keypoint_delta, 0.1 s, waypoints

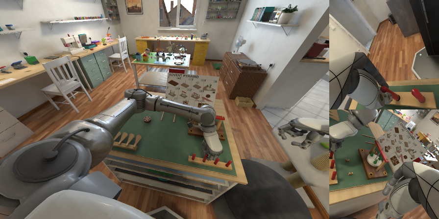R 521 408 260, 0 100 0, -51 0 86, 6, tips 17 35 123, 18 67 124, 7 47 80, -11 44 71. L 218 561 270, 1 100 0, -32 0 95, 2, tips 16 -37 134, 17 -62 136, 7 -48 74, -11 -44 65. Base. Camera 648, 0 66 75, 100 0 0

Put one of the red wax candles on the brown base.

R499500500499499504504499496t500501500i500499500m500500500r500500500 L501489500501500495497500504t501486495i502514495m500500495r500498496 B500500500
